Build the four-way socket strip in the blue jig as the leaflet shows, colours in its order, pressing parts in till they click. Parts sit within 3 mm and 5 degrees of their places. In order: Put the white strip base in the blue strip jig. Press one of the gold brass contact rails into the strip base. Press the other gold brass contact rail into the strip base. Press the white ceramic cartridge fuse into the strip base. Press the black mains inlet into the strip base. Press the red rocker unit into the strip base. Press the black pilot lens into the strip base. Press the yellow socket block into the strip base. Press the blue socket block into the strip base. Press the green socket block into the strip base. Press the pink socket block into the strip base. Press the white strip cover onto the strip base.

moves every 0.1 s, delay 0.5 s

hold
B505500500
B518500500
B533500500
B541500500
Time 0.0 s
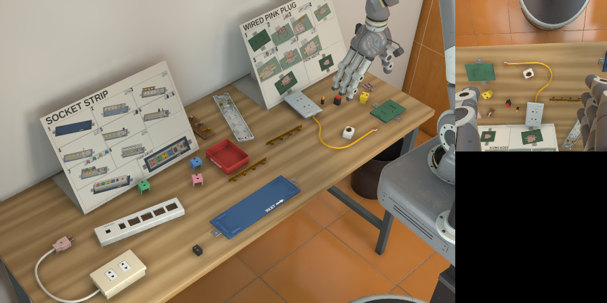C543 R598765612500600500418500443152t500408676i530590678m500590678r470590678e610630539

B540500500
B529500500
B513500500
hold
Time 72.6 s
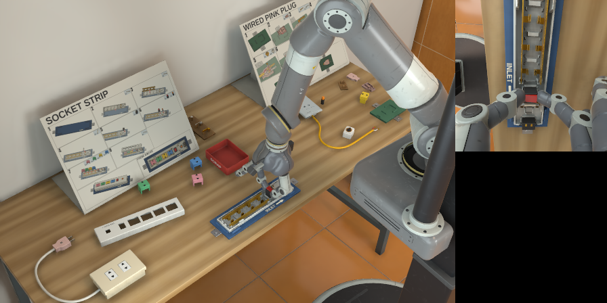C543 R526818552495600505436493576015t500479675i530603674m500517677r470596676e555656525

R500504500t500499500i500501500m500499500
Rt500498500m500501500
Rt500497500m500503500
Rt500497500m500503500
Rt500494500i500506496m500507500r500508496
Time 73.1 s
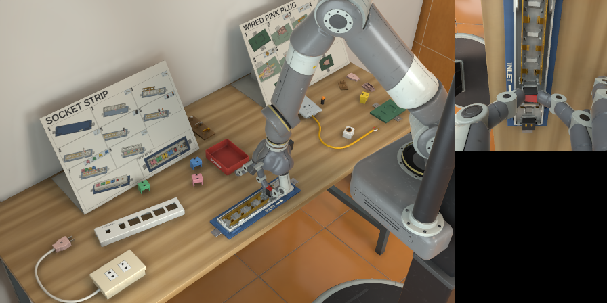C543 R526818552495600505436493576015t500479675i530603674m500517677r470596676e555656525

Rt500494500i500514491r500517490
Rt500496501i500516488
R500499500r500516489
R500494500i500510492r500514489
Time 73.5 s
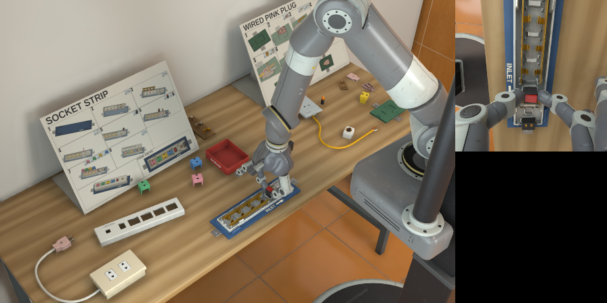C543 R526819552495600505436493576019t500477675i530603673m500520678r470596676e554657525

R501488501t500503500i500507494m500497500r500512490
R502482503t500505500m500496500
R504478508500501499500t500505500r500504497
R510482521500505499500t500505500m500496500
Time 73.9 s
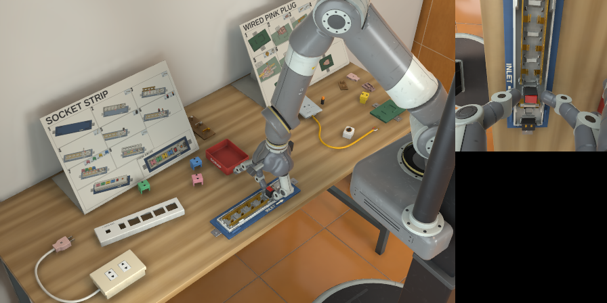C543 R526819552495600505436493576031t500471675i530616664m500526678r470611668e554657525

R515488534500508499500t500501500m500498500
R519492543500511500500t500507498i500496503m500489497r500495504e504498516
R521495547500513500500t500502500i500501500m500498500r500499501e502501520
R522499547499514499500t500509497i500497503m500489496r500496503
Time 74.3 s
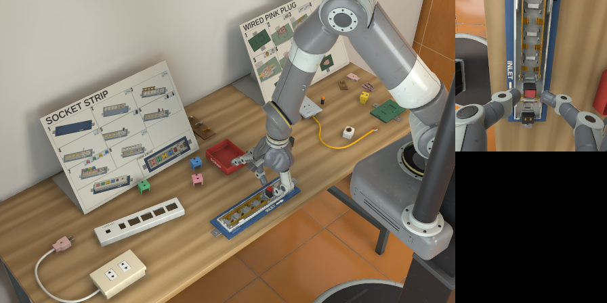C543 R527812553494600505436493576027t500474676i530624658m500524678r470624657e559652521

R523500548500515499500t500499501i500502498m500503502r500502498
R522500548500515500500i500501499
R522500548500514500500
R522500549500514500500m500503501
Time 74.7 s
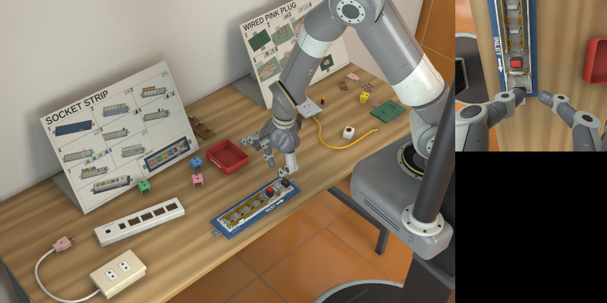C543 R534807569496600505447493585016t500478675i530622658m500517677r470623659e562650529

R522500548500514500500
R523500548500514499500
R522500548500514499500
R522499548501514500500e497515523
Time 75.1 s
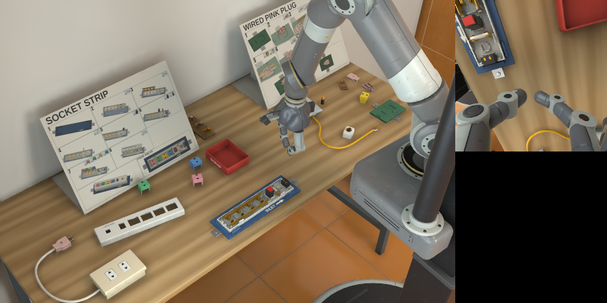C543 R544807590497600505468495595015t500480675i530624658m500518678r470623658e563653540

R522499548501514500500
R522500548500515500500
R522500548500515500500
R522501548500514500500
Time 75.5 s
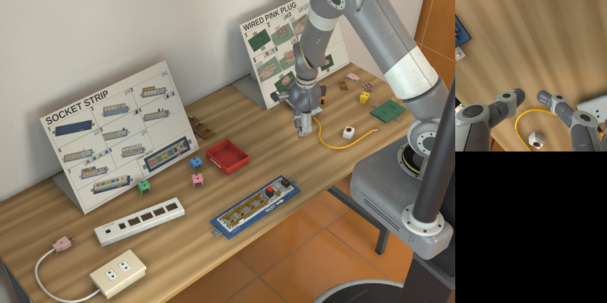C543 R555807612499600504489496599017t500479676i530624657m500519678r470624657e562659552

R522501547501514500500
R520502543501514500500
R518503538500513501500
R515506531500510501500
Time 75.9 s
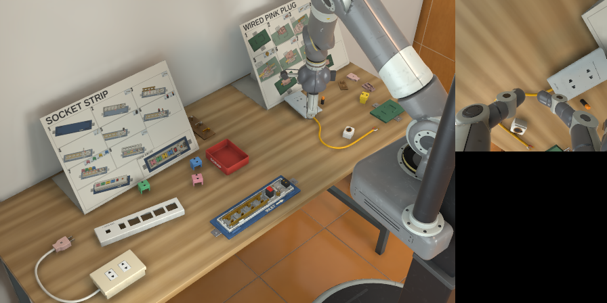C543 R565807633501600504512496599017t500479676i530624657m500519678r470624657e561667564

R511508523501507500500
R505509512501504500500
R501509504
R501506501
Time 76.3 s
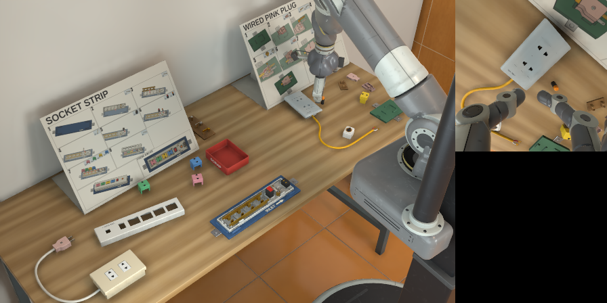C543 R574808653502600503533496594017t500479676i530624657m500519678r470624657e563677576

hold
hold
hold
R499504500
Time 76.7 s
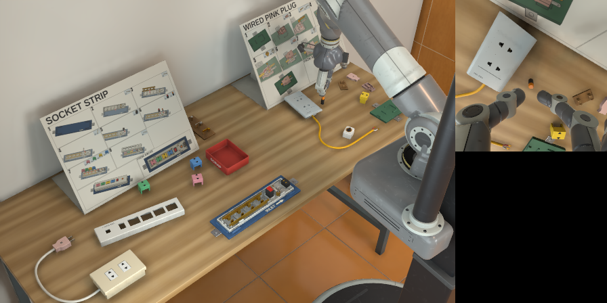C543 R578811661502600503542497591017t500479676i530624657m500519678r470624657e565683582

R499509500e495507501
R499513500
R499514500501500500500t500504500m500496500
R501512500t500505500m500495500
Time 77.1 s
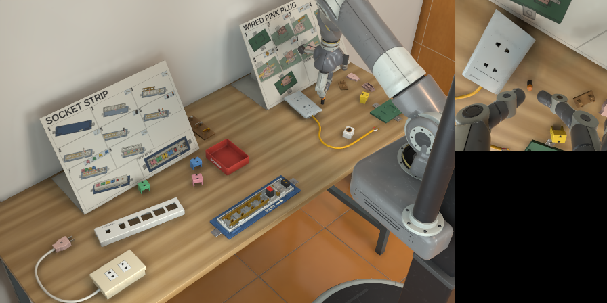C543 R578812662501600503542497591017t500479676i530624657m500519678r470624657e565683582

R501508500m500495500
R500504500t500505500m500495500
Rt500505500m500495500
Rt500501500m500499500
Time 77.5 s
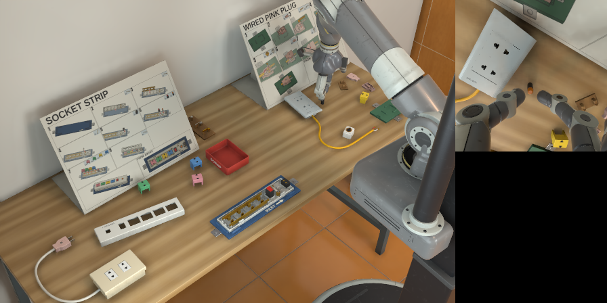C543 R578817662502600503542496591017t500479676i530624657m500519678r470624657e563687583

Rt500505498i500498502m500491496r500498502
Rt500510495i500493506m500483492r500494505
Rt500514493m500478489r500493506
R500499500t500513494i500492506r500492506
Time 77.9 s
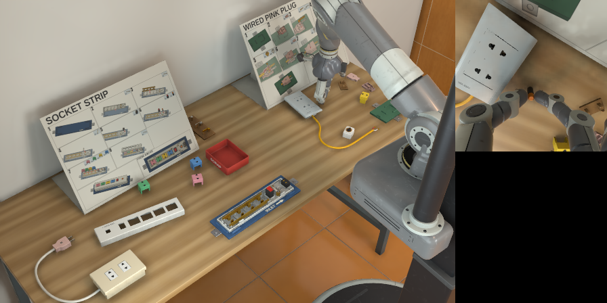C543 R578820662502600504542496591008t500484676i530624657m500514678r470624657e563688584

R500494500t500513494i500492506m500478490r500492506
R500487499i500492506r500492506
R499479496500499500500i500492505r500492505
R496474491500496500500i500492505r500492505
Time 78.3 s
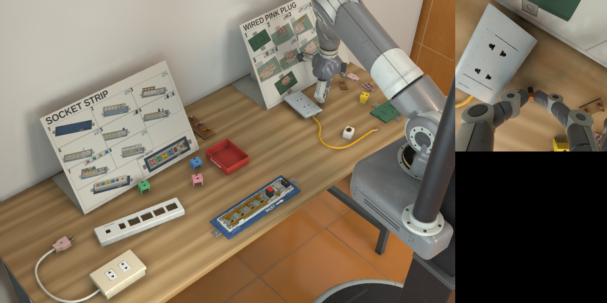C543 R578820662502600504542496591005t500485676i530621660m500513678r470621660e563688584

R491476478500492500500i500492505r500492505
R485480466500488499500i500492505r500492505
R481486456500486499500i500492505r500492505
R479492451500485499500i500494503r500493504
